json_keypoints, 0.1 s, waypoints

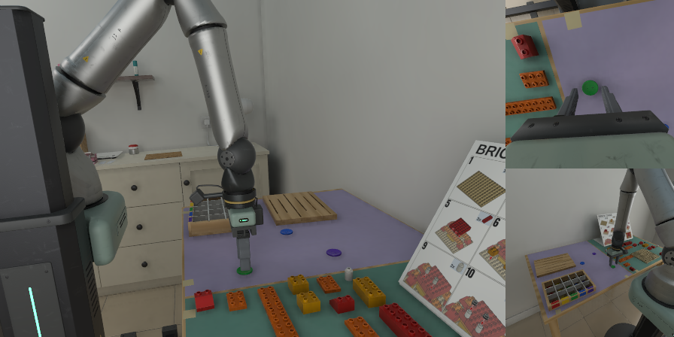R -56 -356 31, 0 0 -100, 100 -6 0, 45. Base. Camera -727 -252 369, 96 -19 -21, -21 -98 -6
{"arm": {"points": [-55.8, -355.9, 150.6, -88.2, -353.6, 30.7, -23.8, -357.7, 30.6]}, "base": [0.0, 0.0, 0.000]}

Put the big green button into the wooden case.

{"arm": {"points": [-56.4, -355.9, 140.6, -88.2, -353.7, 20.6, -23.9, -358.2, 20.7]}, "base": [-0.5, 0.0, 0.000]}
